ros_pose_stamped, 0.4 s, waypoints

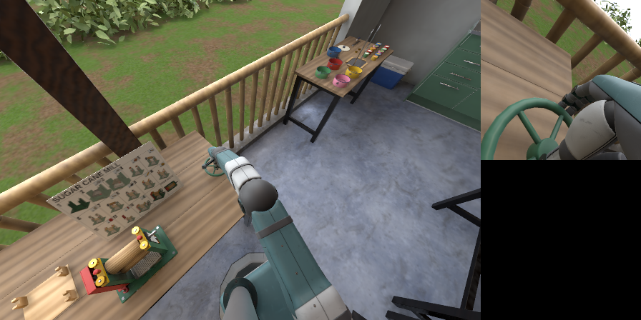R 101 753 821, -4 2 -100, 13 99 2, 79, tips 15 -3 125, 21 91 125, 4 91 125. Base. Head 60 57. Camera -25 234 1628, 27 47 -84, 86 -50 0
pose: {position: {x: 0.1014, y: 0.7528, z: 0.8209}, orientation: {x: -0.066, y: -0.998, z: -0.009, w: 0.020}}
gripper: {position: 0.0793}
thumb: {thumb_x: 0.0151, thumb_y: -0.0032, thumb_z: 0.1252}
index: {index_x: 0.0211, index_y: 0.0909, index_z: 0.1254}
middle: {middle_x: 0.0036, middle_y: 0.0913, middle_z: 0.1255}
base: {forward: 0.0000, left: 0.0000, turn_left: 0.000}
head: {pan: 1.045, tilt: 0.999}

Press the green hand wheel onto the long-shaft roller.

pose: {position: {x: 0.0927, y: 0.7535, z: 0.8359}, orientation: {x: -0.177, y: -0.977, z: -0.050, w: 0.111}}
gripper: {position: 0.0647}
thumb: {thumb_x: 0.0172, thumb_y: 0.0458, thumb_z: 0.1217}
index: {index_x: 0.0201, index_y: 0.0572, index_z: 0.1215}
middle: {middle_x: 0.0041, middle_y: 0.0737, middle_z: 0.1232}
head: {pan: 1.044, tilt: 0.999}
